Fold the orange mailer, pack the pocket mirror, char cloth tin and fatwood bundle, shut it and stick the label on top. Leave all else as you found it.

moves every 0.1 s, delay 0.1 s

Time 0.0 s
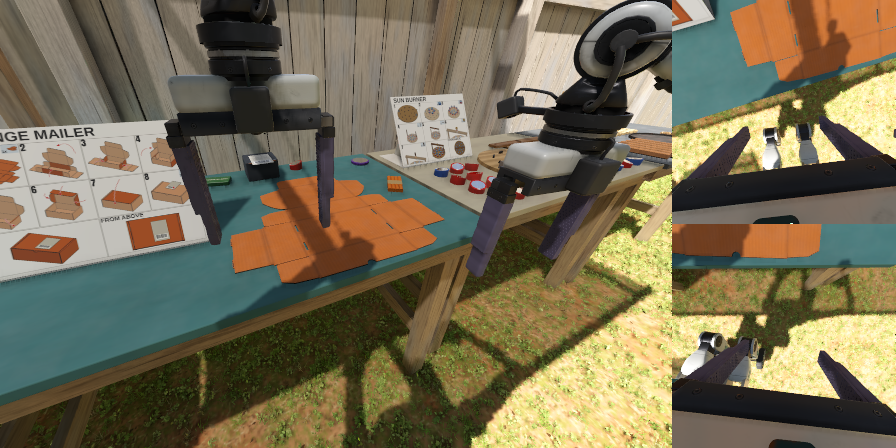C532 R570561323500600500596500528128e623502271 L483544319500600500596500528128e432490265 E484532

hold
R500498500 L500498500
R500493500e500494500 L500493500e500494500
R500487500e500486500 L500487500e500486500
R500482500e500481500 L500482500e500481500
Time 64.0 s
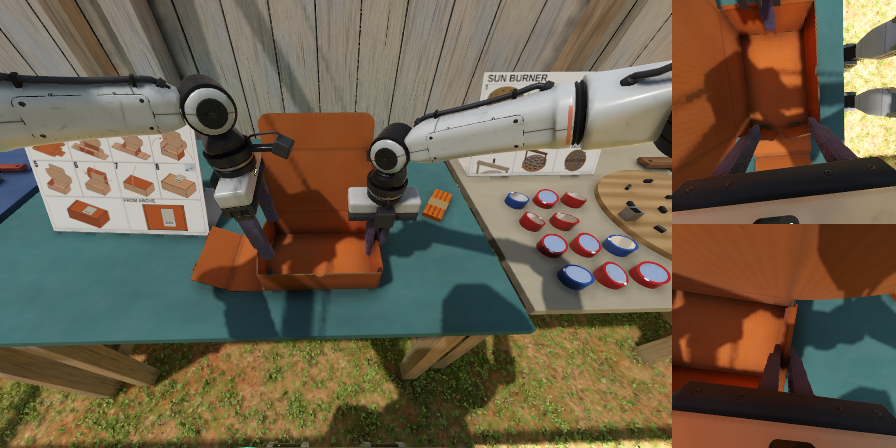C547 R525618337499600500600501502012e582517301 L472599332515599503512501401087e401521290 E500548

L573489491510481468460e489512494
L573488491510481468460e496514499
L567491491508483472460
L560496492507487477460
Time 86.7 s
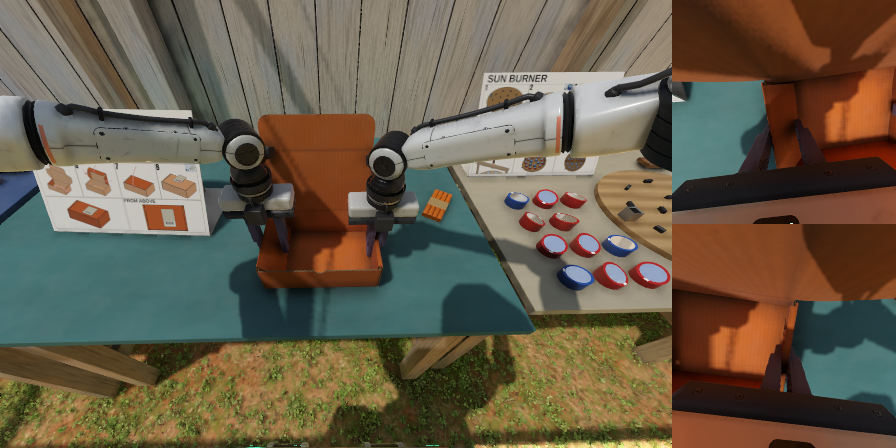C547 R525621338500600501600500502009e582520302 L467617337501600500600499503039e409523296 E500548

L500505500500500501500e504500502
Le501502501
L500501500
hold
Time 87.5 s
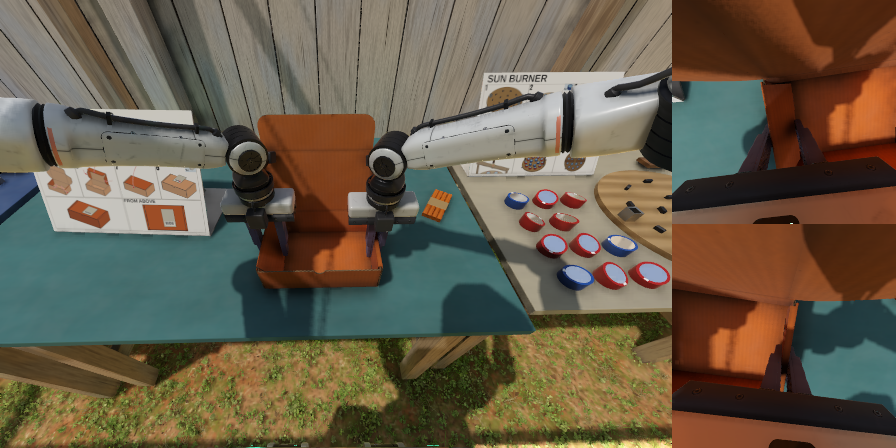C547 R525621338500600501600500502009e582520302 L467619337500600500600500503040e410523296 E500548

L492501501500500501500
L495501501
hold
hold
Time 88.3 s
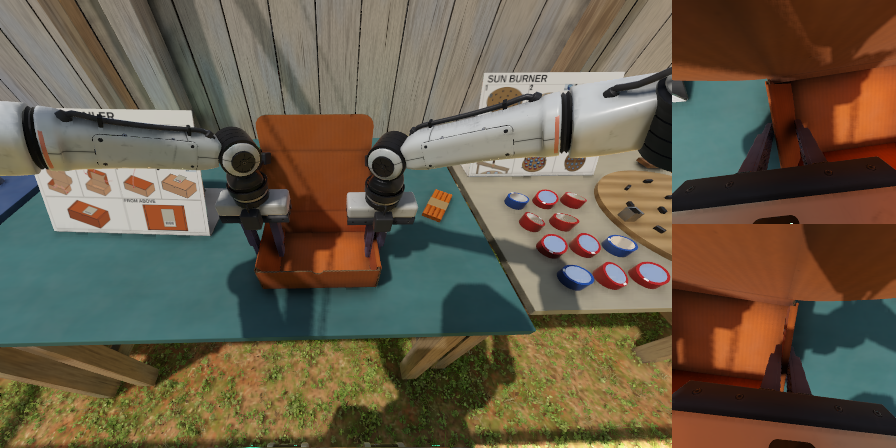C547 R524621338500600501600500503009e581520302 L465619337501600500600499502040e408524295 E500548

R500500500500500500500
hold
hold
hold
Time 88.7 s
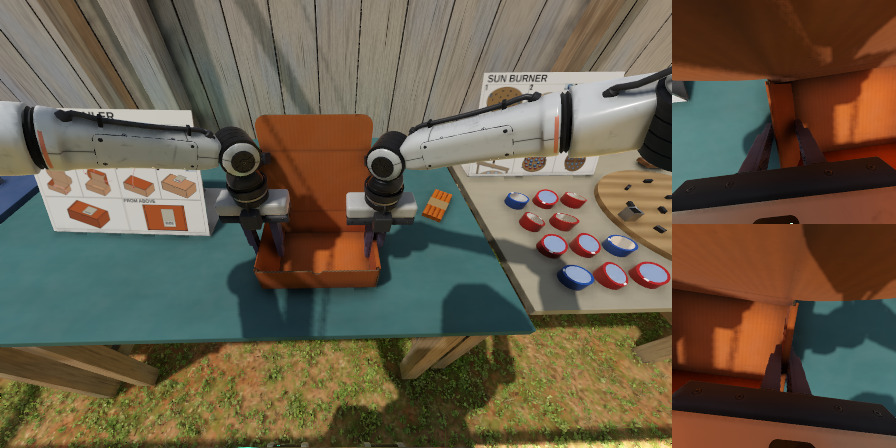C547 R524621338500600501600500502009e581520302 L464619337500600500600500503040e408524295 E500548

R500500500
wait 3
R501500500500500500513 L498500501500500501461
R502501501
R504501501
R505502501 L497501501
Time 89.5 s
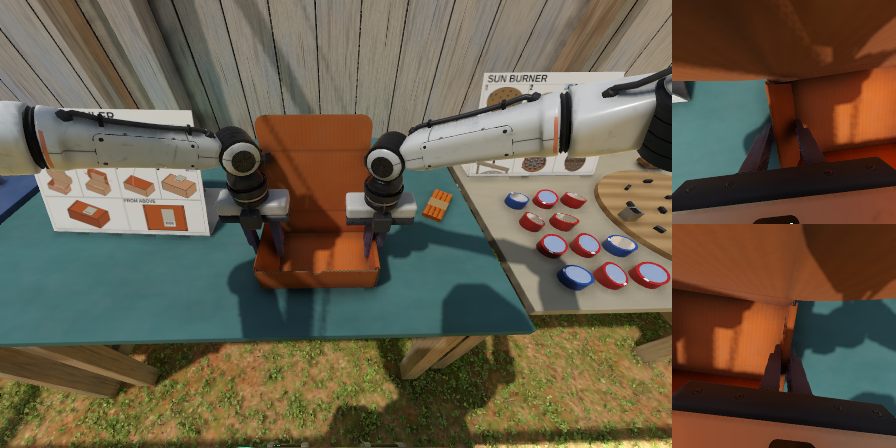C547 R524621338500600501600500502021e581520302 L464619337500600500600500502039e409524295 E500548

R503501501500500499500
hold
L500500500
hold
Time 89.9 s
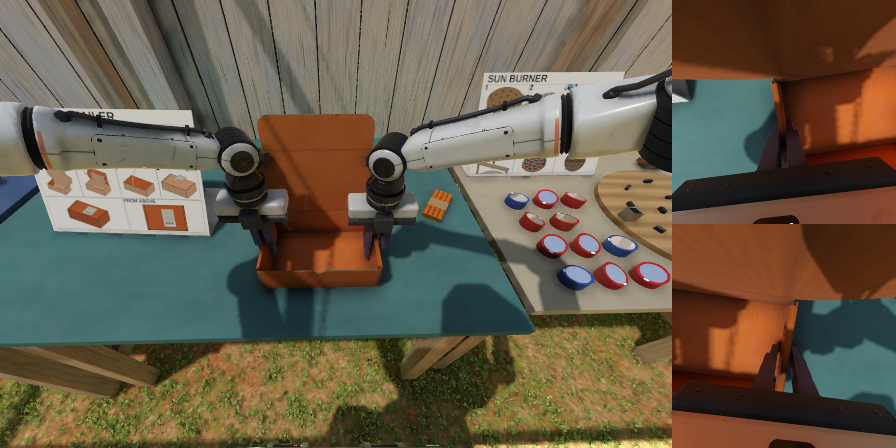C547 R525622338500600501600500502022e582520302 L464619337500600500600500503008e408524295 E500548

R500499500
hold
R500499500
R499492500
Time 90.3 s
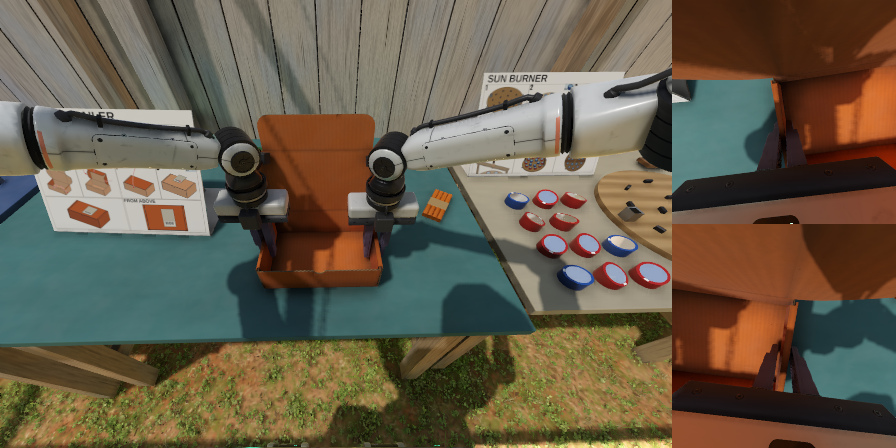C547 R525621338500600501600500502022e582520302 L464619337500600500600500503008e408524295 E500548

R499482500499500500500
R499470500
R500463501
R499465501499499501500e503482494
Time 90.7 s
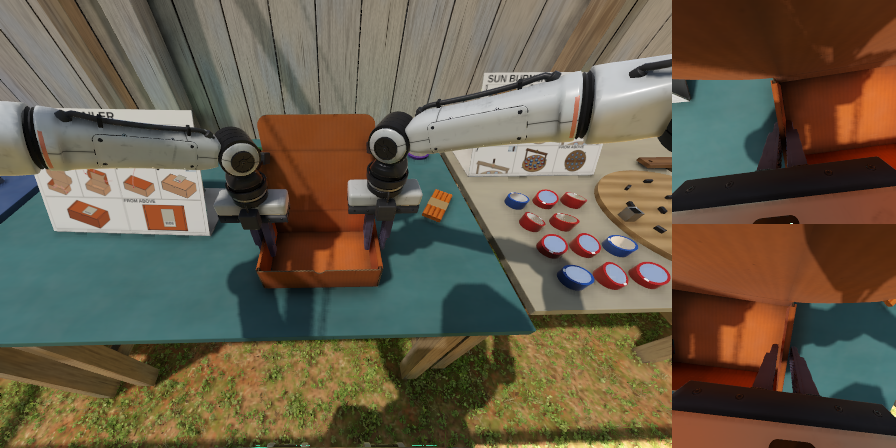C547 R525612338500600501600500502022e583517300 L464619337500600500600500502008e408524295 E500548

R499474500
R500486500
R500495500
hold
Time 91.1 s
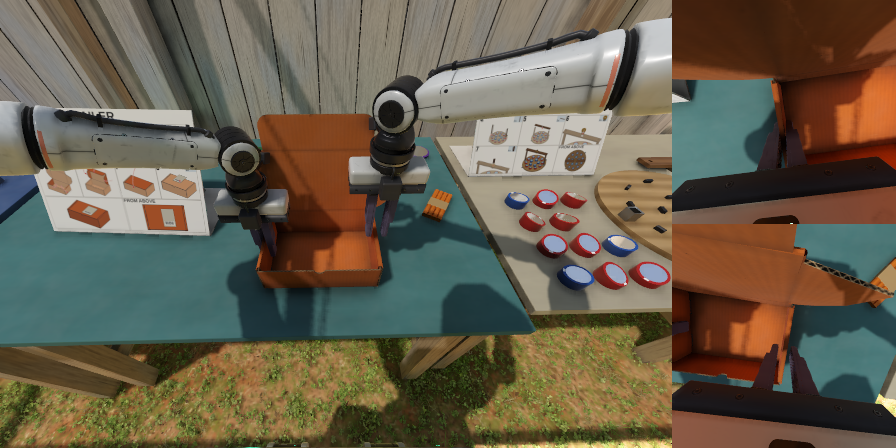C547 R525602338499600500600501503022e584511298 L464619337500600500600500503008e408524295 E500548

hold
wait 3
R500500499 L500500499
hold
hold
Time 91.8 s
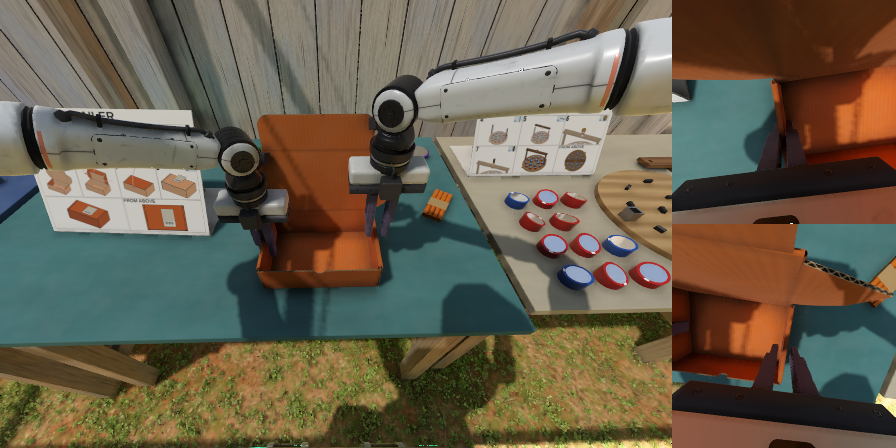C547 R525602338500600500600500503022e584511298 L464619337500600500600500503008e408524295 E500548

hold
R488498498505493503478
R474496496511485506500
R462493494516477510500
R453491493520472513500e507492495
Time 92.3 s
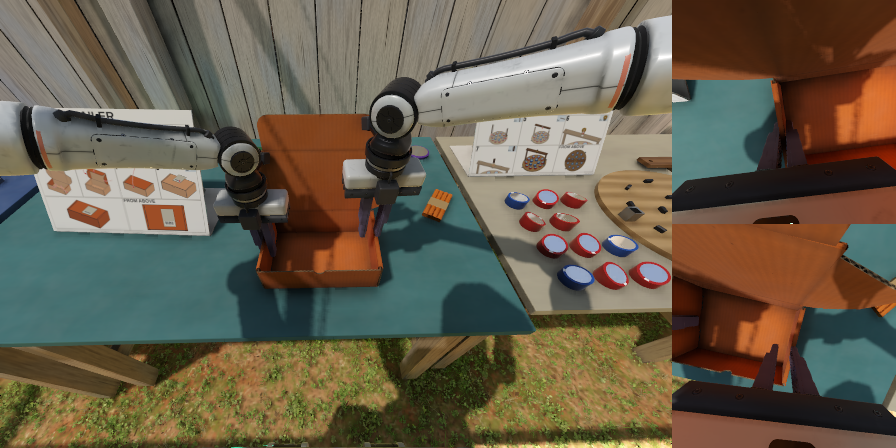C547 R519601337495600507599504514014e585509298 L464619337500600500600500503008e408524295 E500548

R448490491522469514500
R446489489522469514500
R446489488522469514500
R447489487521469514500
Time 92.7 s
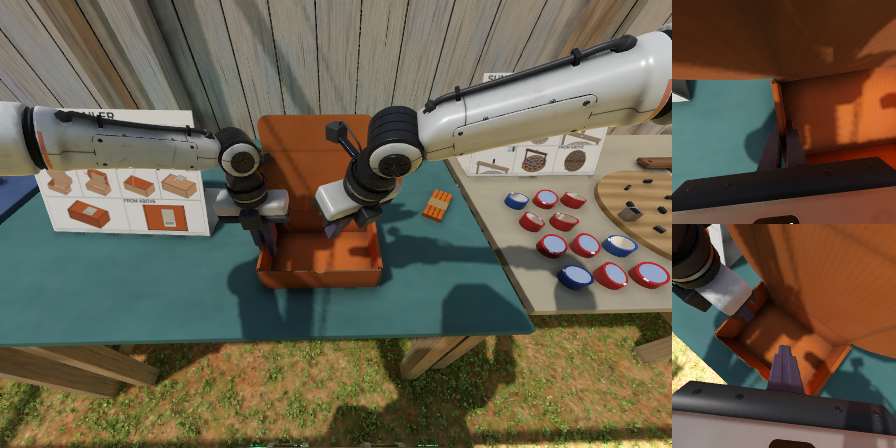C547 R497597333467590529581510558000e587508297 L464619337500600500600500503008e408524295 E500548

R451491488518473512500e498515506
R457496491515479510500e492518508
R460506494509487507500
R462515497504495503500
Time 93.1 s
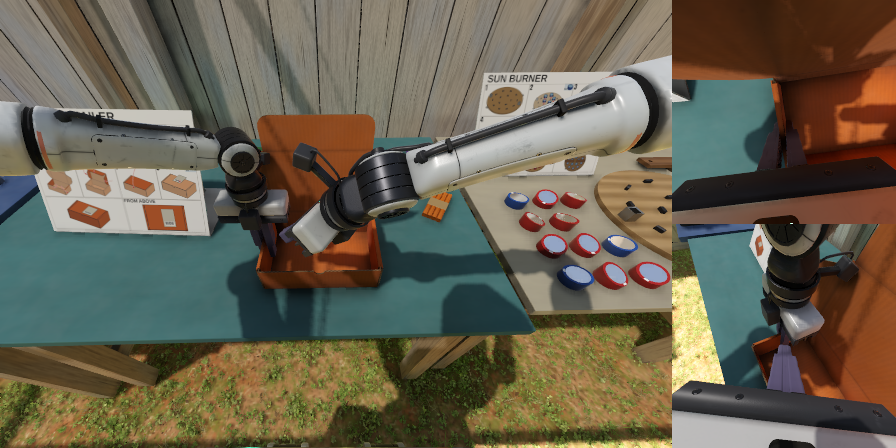C547 R476593328440573533550501587000e585514299 L464619337500600500600500503008e408524295 E500548

R474520500501499501500
R487521501 L499500500
R497519501 L500501500
R501517501 L500502500
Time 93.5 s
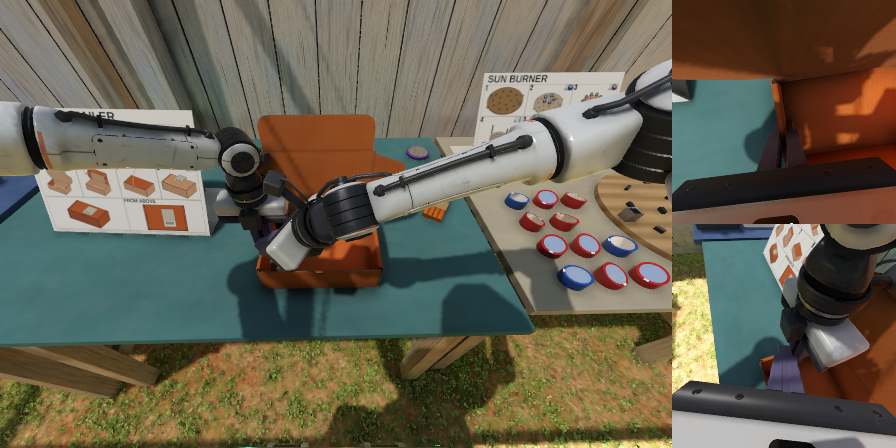C547 R464601327436570532545500589000e577524303 L464620337500600500600500502008e408524295 E500548

R502516501
R504521501 L500504500
R505526501e499513501
R505530501e496514501 L500505500
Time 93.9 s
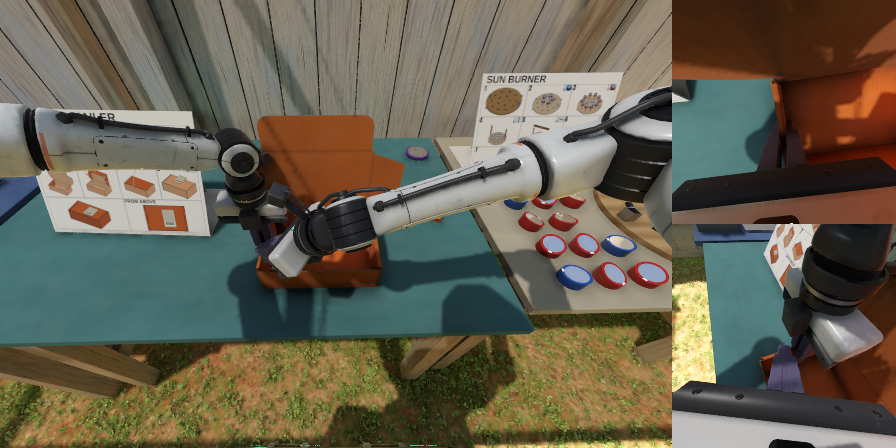C547 R464604328434567533545500589000e578530304 L463620337500600500600500502008e408524296 E500548

R505530500e494511502
hold
R503528500
hold
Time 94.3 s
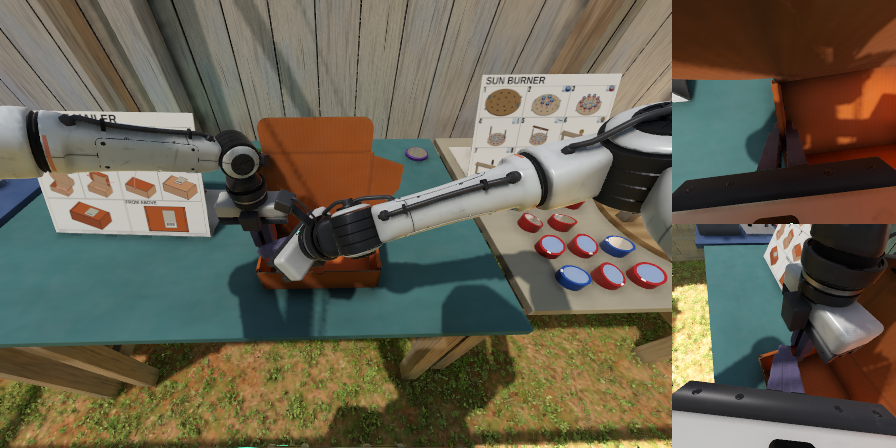C547 R464606328433566533545500590000e579533304 L463621338500600500600500502008e408525296 E500548

L500505500500500500506
hold
hold
hold
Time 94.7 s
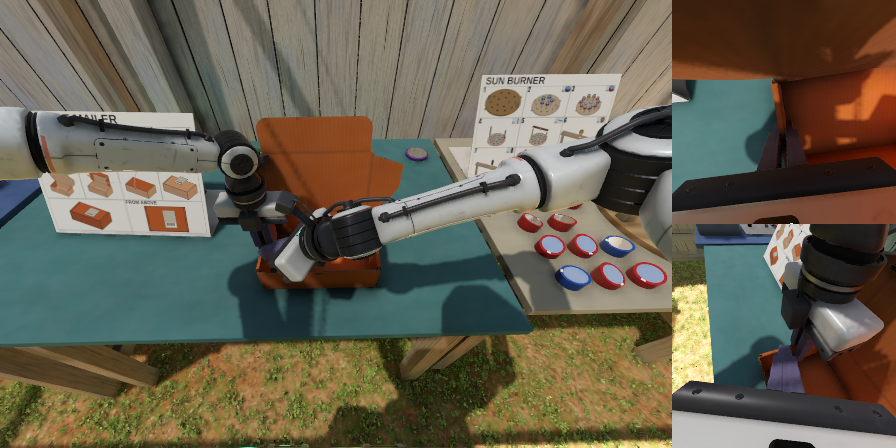C547 R464606328432566534545500589000e579533304 L463621338500600500600500502008e408525296 E500548

L500505500500500501506
hold
L500503500500500501506
hold
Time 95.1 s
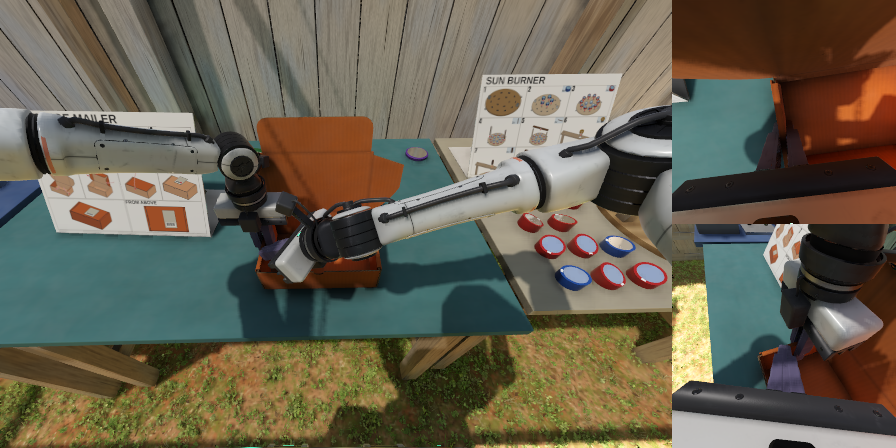C547 R465607328433566534545500589000e579534304 L463621338500600500600500502009e408525296 E500548

hold
hold
hold
hold
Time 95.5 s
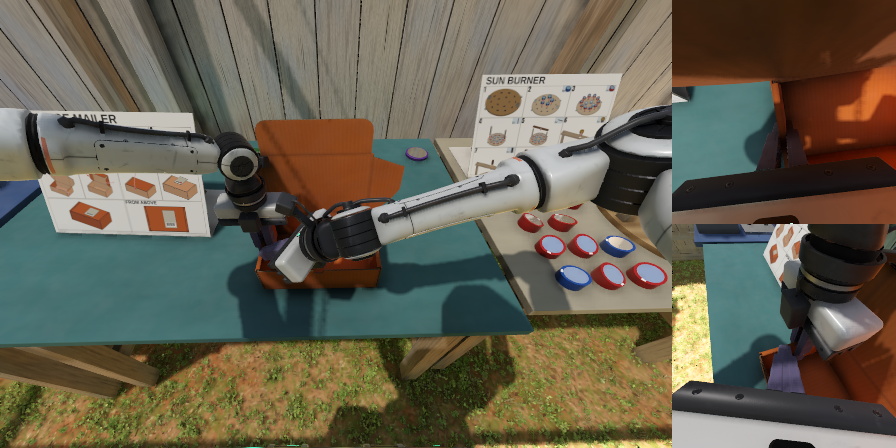C547 R465607328433566533545500589000e579533304 L463621337500600500600500502009e407525296 E500548

hold
L499502501500500500500
hold
hold
R502522500
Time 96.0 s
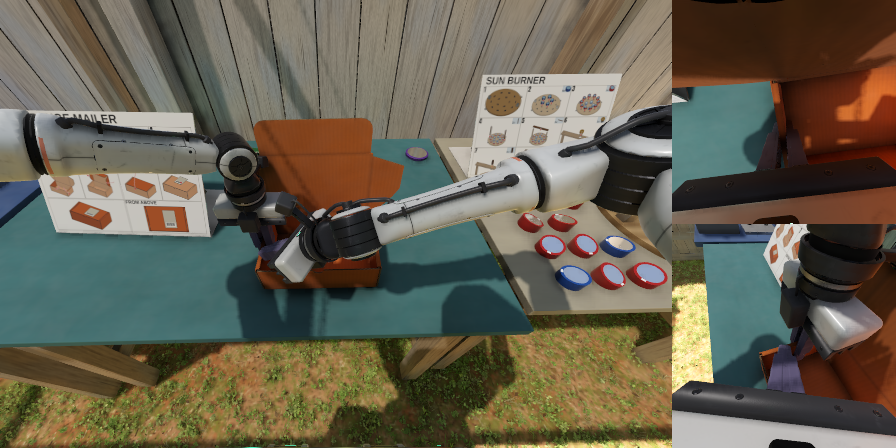C547 R465607328433566533545500589000e579533304 L463621337501600500600499502009e407525295 E500548

L499502501500500500500
hold
hold
hold
R505508499498501495540 L500502501499500502521
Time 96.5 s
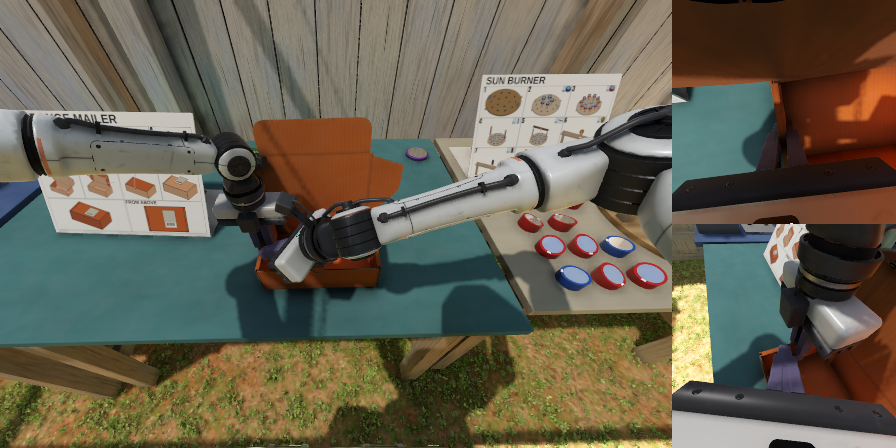C547 R465607328433566533545500589000e579533304 L463621337502600500600498502009e407525295 E500548

R508493498498501495540 L501502500
R509478497499500496540
R515465497500500498540e510463493 L500498500500500501500
R528462497500501499540e523462487 L500485500
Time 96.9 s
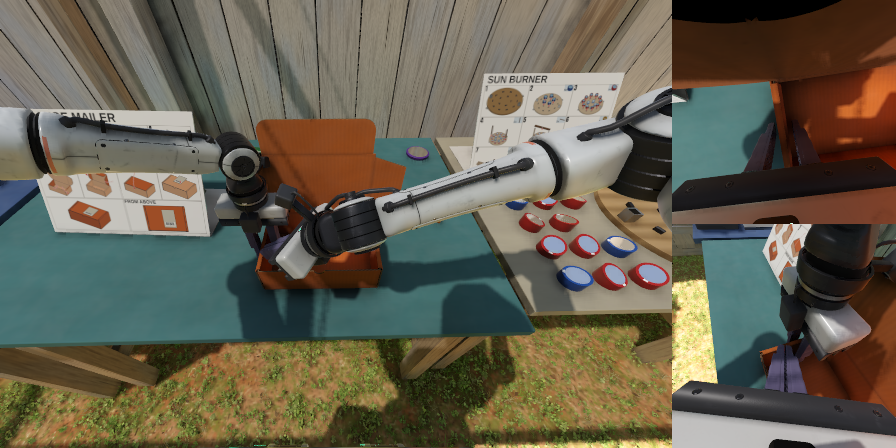C548 R468602326435569533545500589013e581527302 L464622337500600499600500502030e408525295 E500548

R539459501501503500540e534463480 L500473501
R544454511503507500540e538463474 L498463501
R544452518504511500534 L495457499
R544451523505513500500 L489465494
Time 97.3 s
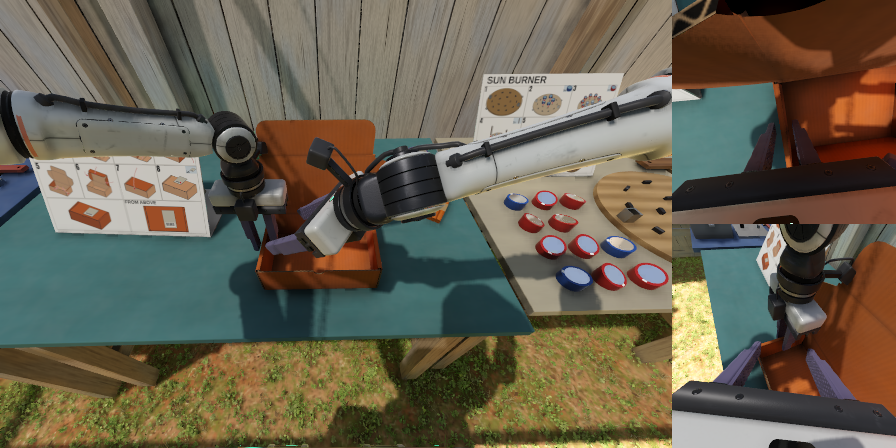C547 R483584328438568538550498586093e594511295 L463611337499600500600501502030e407520294 E500548

R544451526506513500500 L481476489500500499500
R545452527505514499500e526478469 L469480481
R548455528503515499500e522480469 L461480476500500500500
R552462531499518499500 L465484478
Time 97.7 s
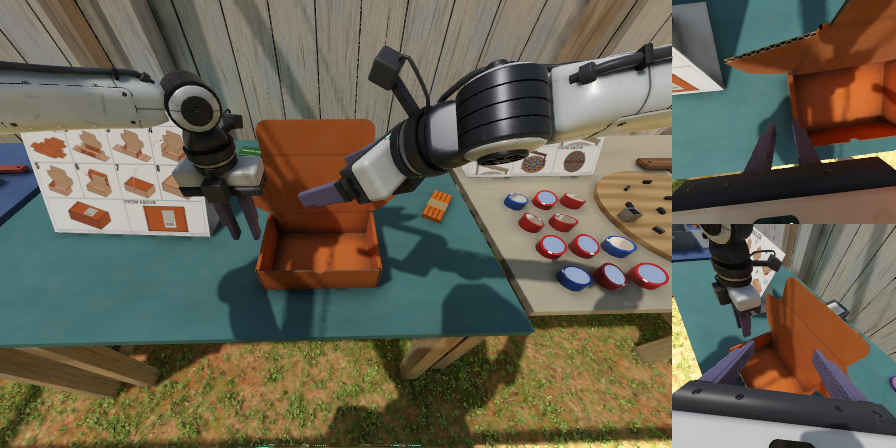C548 R502563338447565555566491575108e608500281 L455598332500600500600500502030e397514285 E500548

R556471534496520498500 L475489484
R559484537490523498500 L487495492
R560497538486525498500e496494499 L496499497
R558513537485525498500e491497507 L499500500e502496501
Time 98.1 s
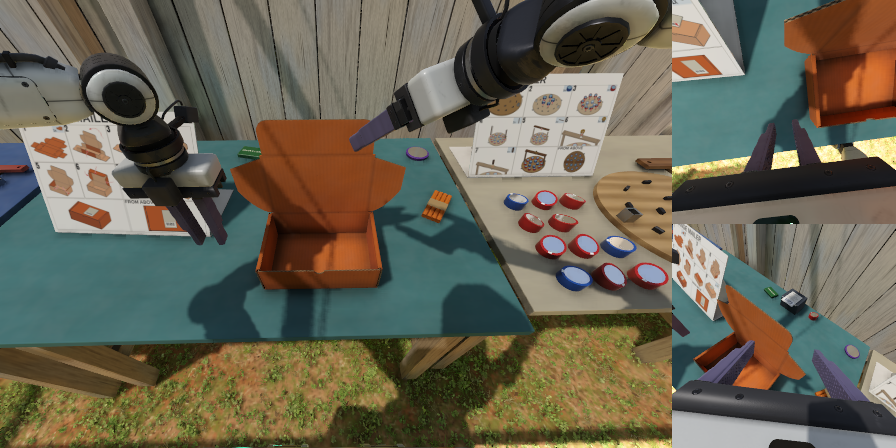C547 R526550353466570563585494553108e614497273 L444592325500600501600500502030e387514276 E500548

R555526535486524498500e490503513
R552537533490523499500e492509515
R547544530496521499500e495513514
R543549527500518499500e501521513
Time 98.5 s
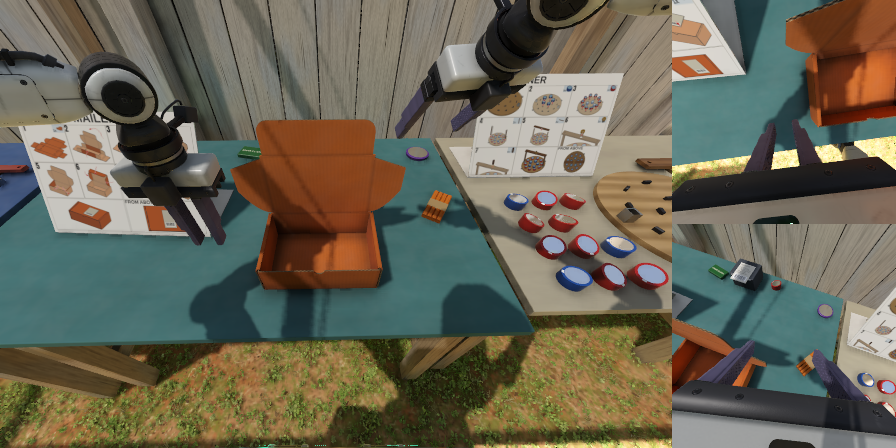C547 R550560368488582555598500520108e610498278 L443592325500600500600500502030e388513276 E500548

R539552526503515499500e505529513
R537555524506514499500e506534512
R535555523507513500500e506537511
R533555522507513500500
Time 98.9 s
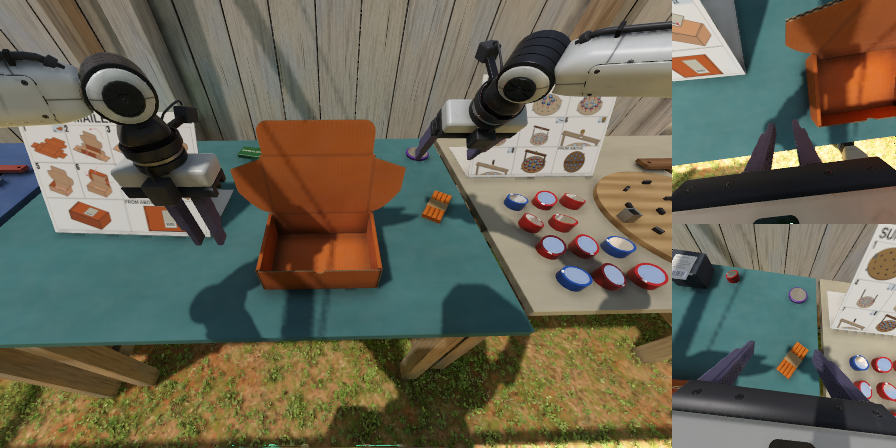C547 R567582380503581558600499496108e611509283 L443592325500600500600500502030e387513276 E500548

R532552521507512499500
R525543517506509499500e498533509
R517530512505506500500e500528505
R509515506503503500500
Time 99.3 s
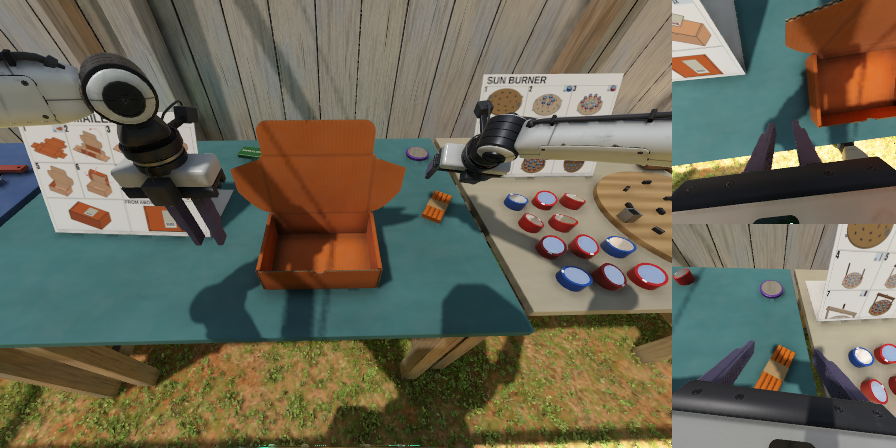C547 R580602388514576563598499480108e611524288 L443592325500600500600500502030e388513276 E500548

R502504502
hold
hold
B501500500
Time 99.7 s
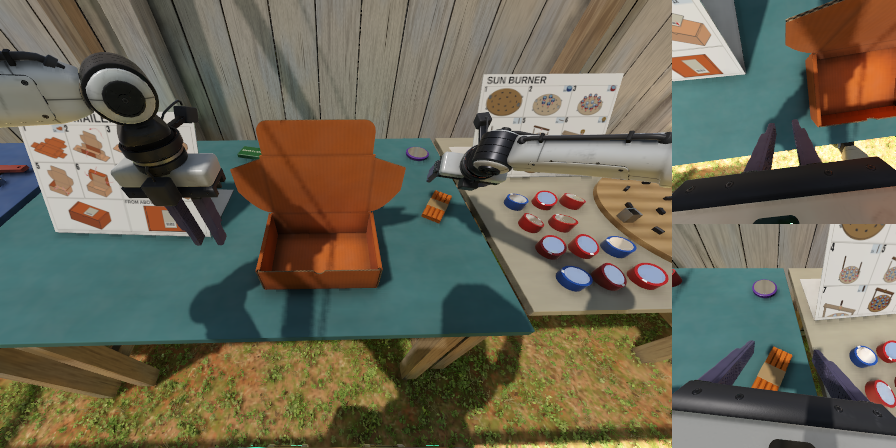C547 R583608390516574565597500476108e611528289 L443592325500600500600500502030e388513276 E500548

B509500504
B523500511
B538501518
B549501523
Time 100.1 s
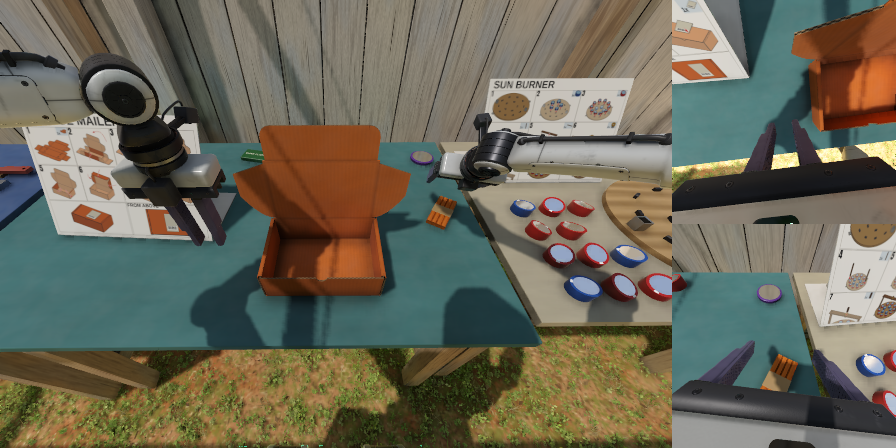C547 R583607390516574565597500476108e611528287 L443592325500600501600500502030e388513275 E500548

R499502502 L499502501 B554501526
B553501526
L500500499 B546501522
R500499499 B534501516
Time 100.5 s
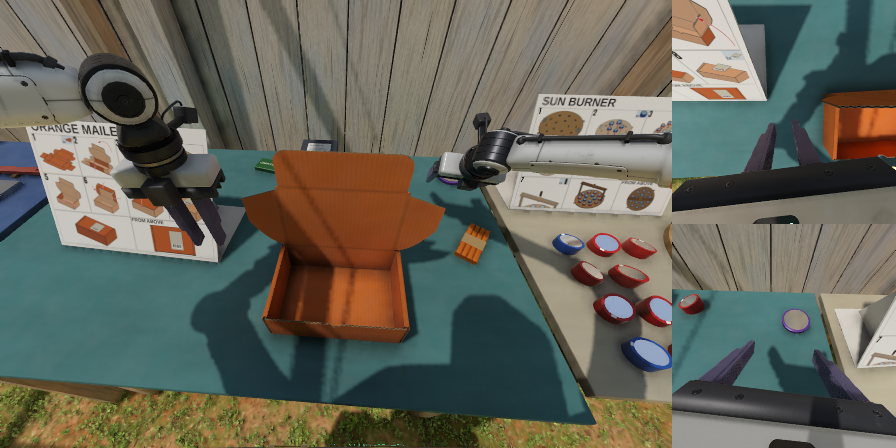C548 R583608390516574565597500476108e611528285 L443593324500600500600500502030e388513274 E500548

R501498498 L501499499 B518500509
hold
hold
hold
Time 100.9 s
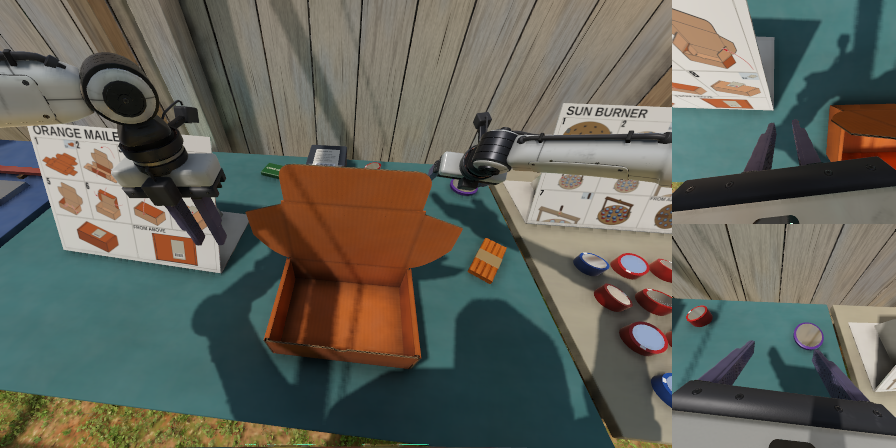C548 R583608390516574565597500476108e611528289 L444593325500600500600500502030e388513276 E500548

hold
hold
hold
hold
R510500506
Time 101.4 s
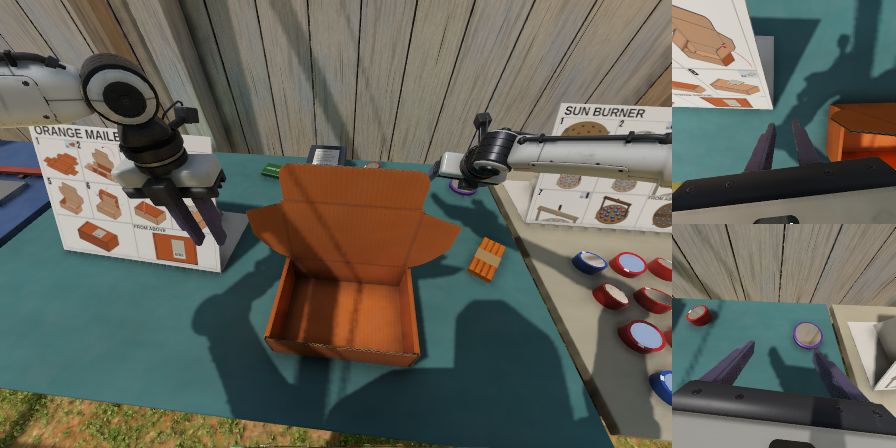C547 R583608390516574565597500476108e611528289 L444593325500600500600500502030e388513276 E500548

R522501513
R533501519
R538501522
R533501519
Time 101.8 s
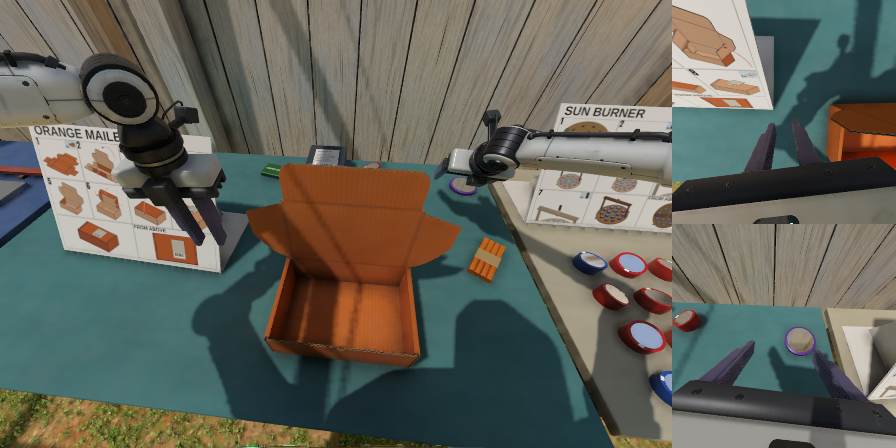C547 R592608395516574565597500476108e611529289 L444593325500600500600500502030e388513276 E500548

R523500514
R512500508e496499502
Re498498501
hold
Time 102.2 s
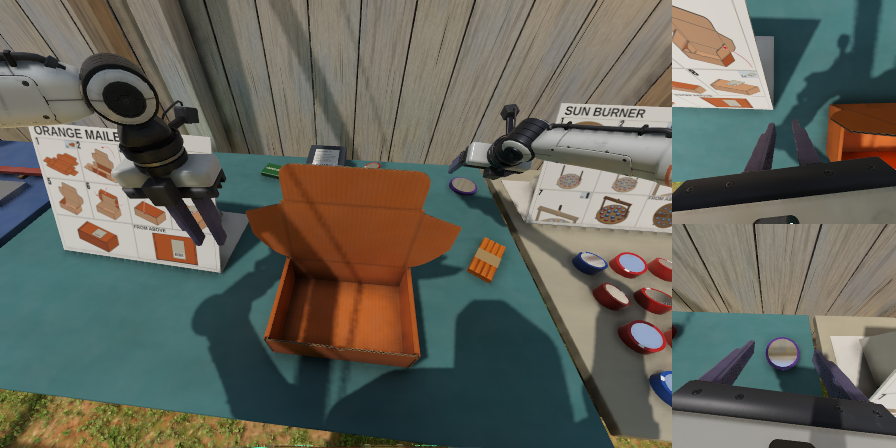C547 R602608401516574565597500476108e610531290 L443592325500600500600500502030e388513276 E500548

hold
hold
hold
hold
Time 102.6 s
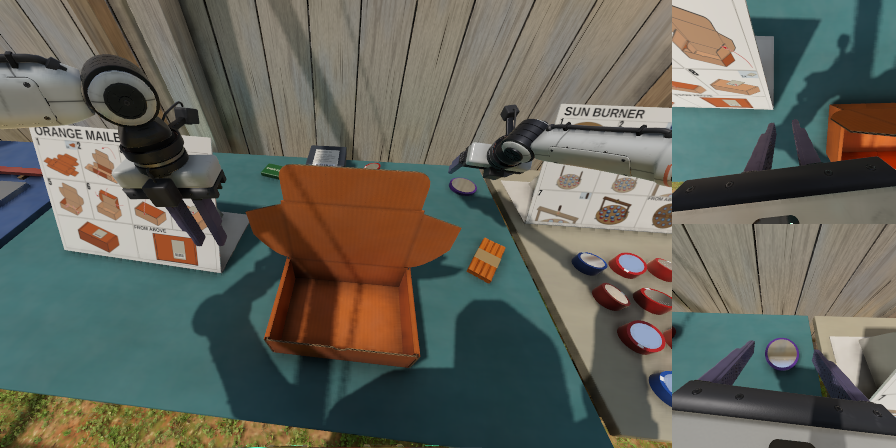C547 R602609402516574565597500476108e610532290 L443593325500600500600500502030e388513276 E500548

R499499499
hold
R500500500
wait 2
R501511504
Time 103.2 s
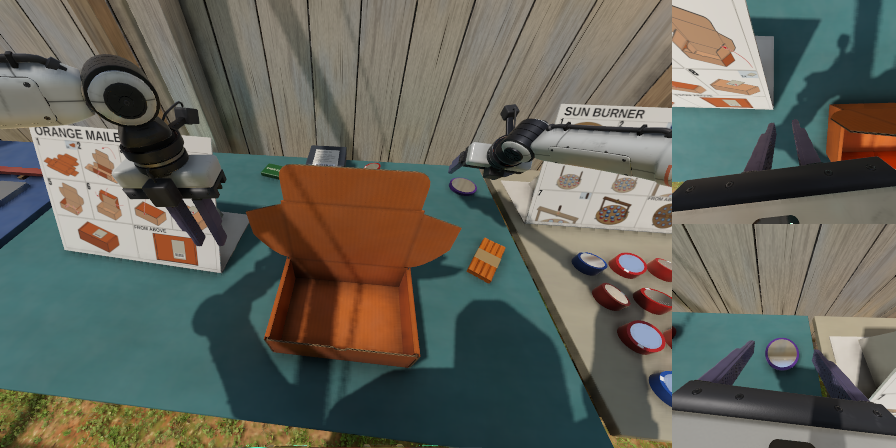C547 R602608401516574565597500476108e610532290 L444593325500600500600500502030e388513276 E500548

R503522508
R504528511
R504527511
R502522508
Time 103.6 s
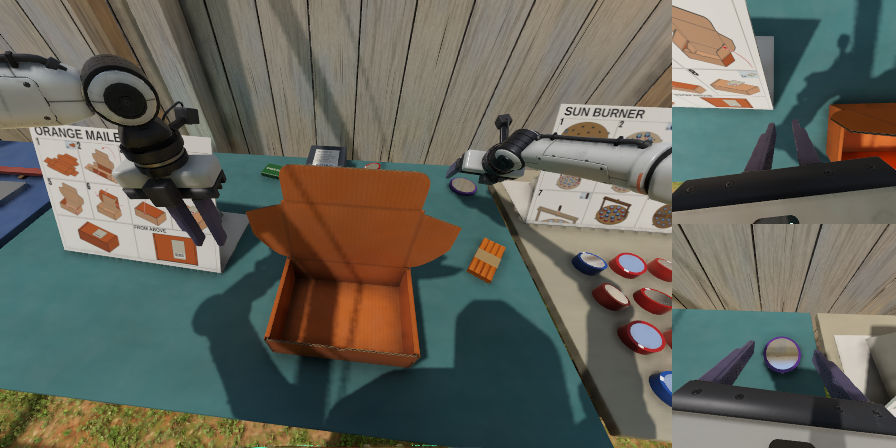C547 R603616404516574565597500476108e606537292 L444593325500600500600500502030e388513276 E500548

R501516506
R501508503
hold
hold
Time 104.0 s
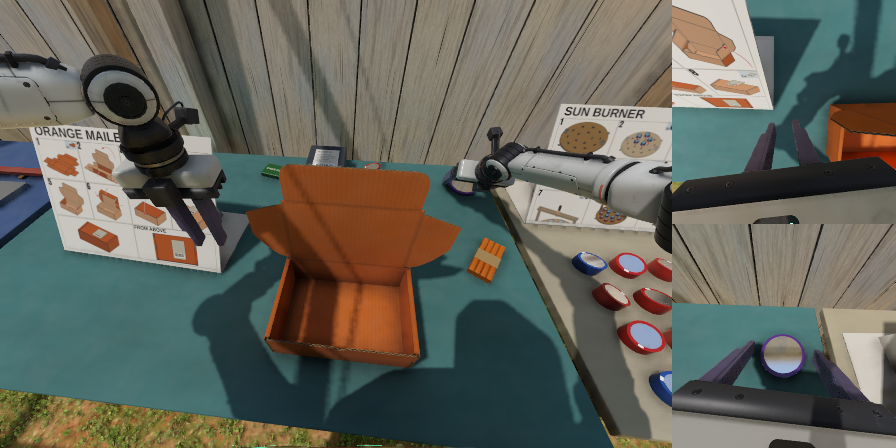C547 R604624407516574565597500476108e602544295 L444593325500600500600500502030e388513276 E500548

hold
R500500500500500500467
hold
hold
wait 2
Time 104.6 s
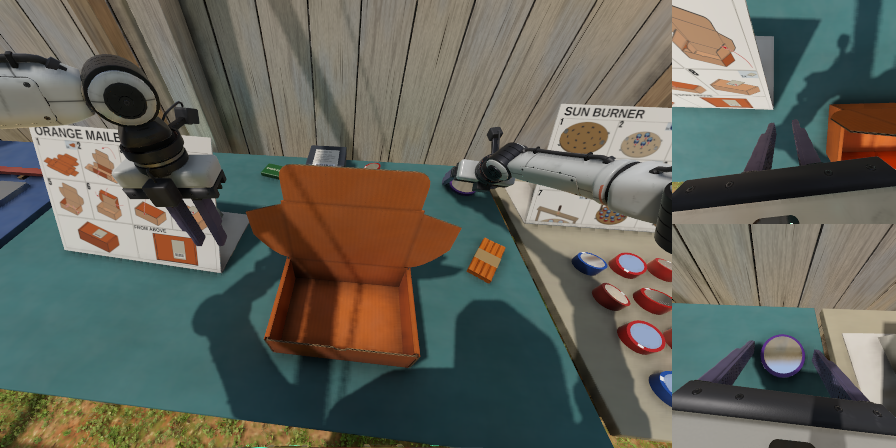C547 R604623407516574565597500476102e602544295 L444593325500600500600500502030e388513276 E500548

hold
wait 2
R500498500500500500492 L500498501
R500487497 L499486505
R498472493e514476494 L497471510
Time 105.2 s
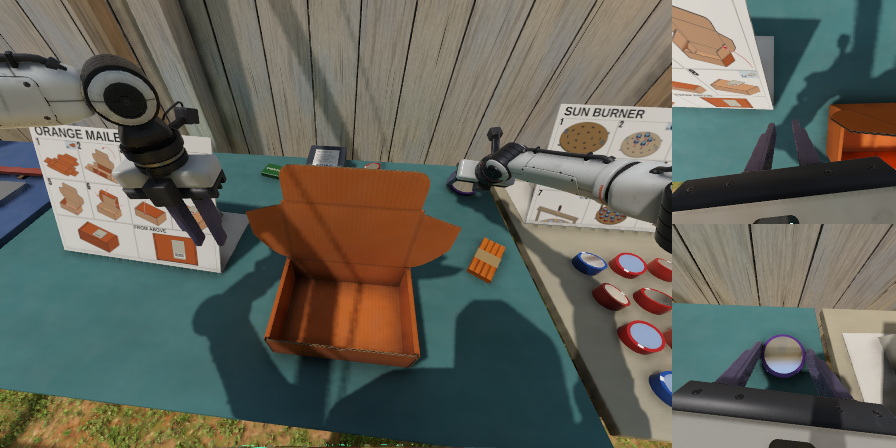C547 R604623407516574565597500476081e602543295 L443593325500600500600500502030e388513276 E500548

R495460484498499500500e520466488 L495456515e502494499
R490454474496499501500e524464483 L494449518e510482501
R481458462491497502500 L495456516
R474465453486496502500 L497467512
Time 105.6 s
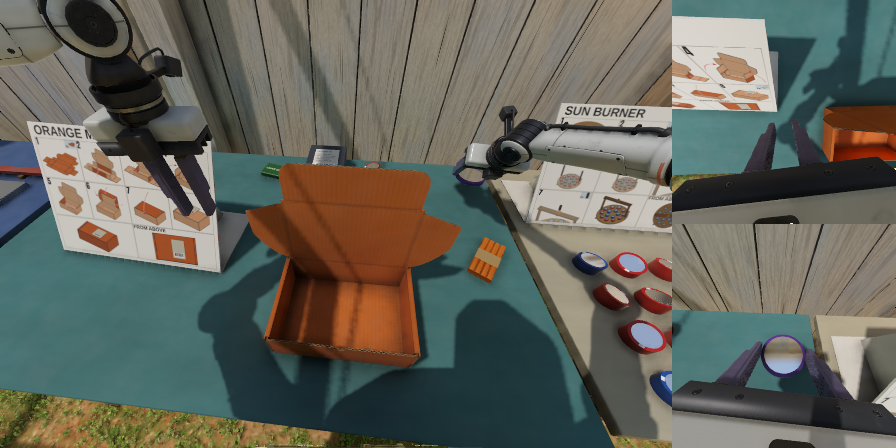C547 R602607400516575564597500477081e610530289 L442575331500600500600500502030e390508276 E500548

R470468448483495502500 L498484506
R468468446482494502500e508474486 L498495502
R468468444481494502500e504476489 L499500500
R468468444481494502500e501480492
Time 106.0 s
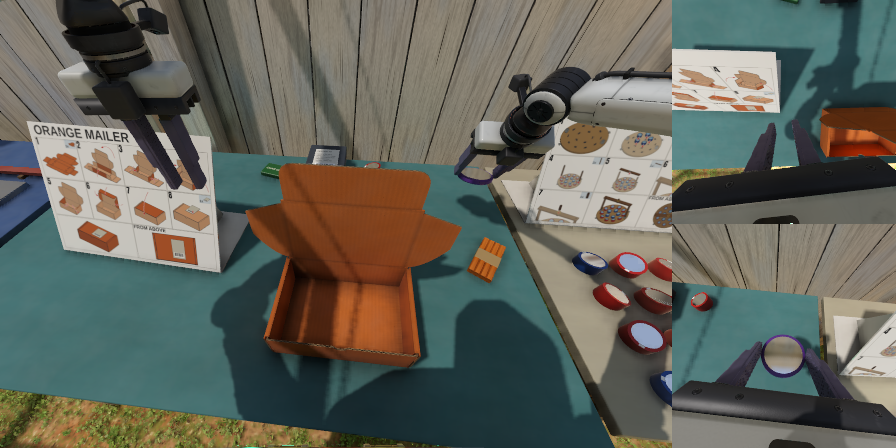C547 R590592379509588547599498484081e617518281 L441566334500600500600500502030e393504277 E500548

R468468444481494503500e498480494
R468468444481494503500e496481496
R468467444481494503500e493482498
R470468447482494502500
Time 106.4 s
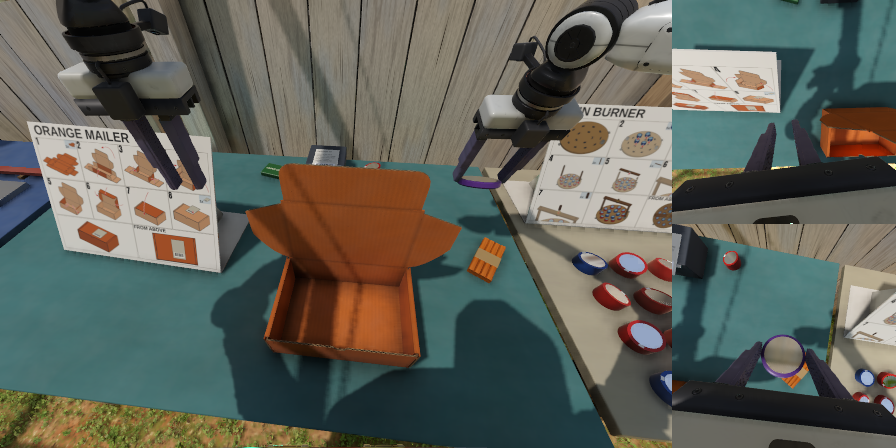C547 R578580358504597526600498492081e617510278 L440566334500600500600500502030e392504277 E500548

R475474457485495502500
R482482469489497501500
R490491484494498501500
R496497495
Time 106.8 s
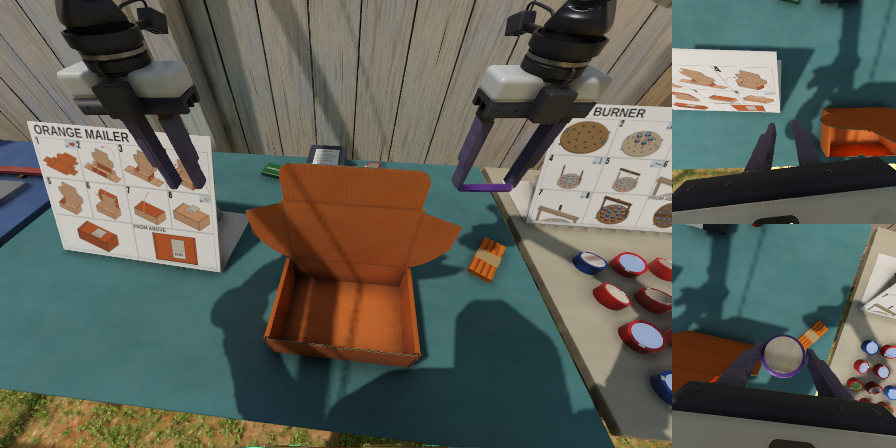C547 R566567336501600502600499500081e615504278 L440566334500600500600500502030e392504277 E500548

hold
R500500500
B499500499
B499500493
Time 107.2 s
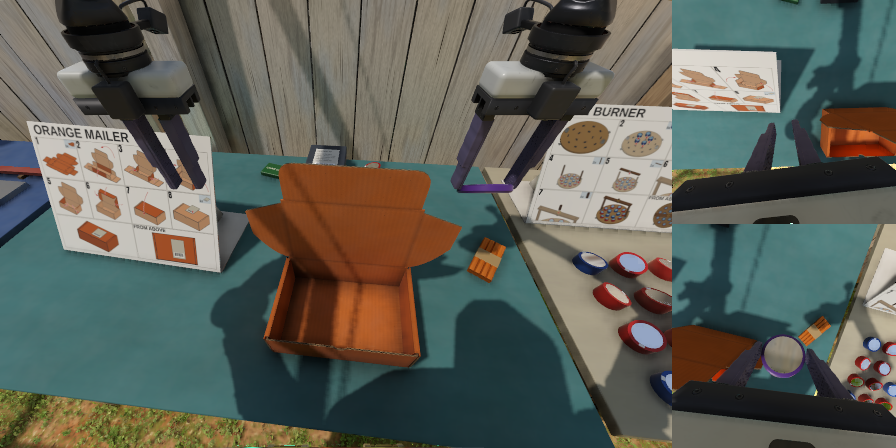C547 R565566335500600500600500501081e614504278 L440566334500600500600500502030e392504276 E500548

B499500482
B498500468
R502500500 L502500500 B496500456
B496500445
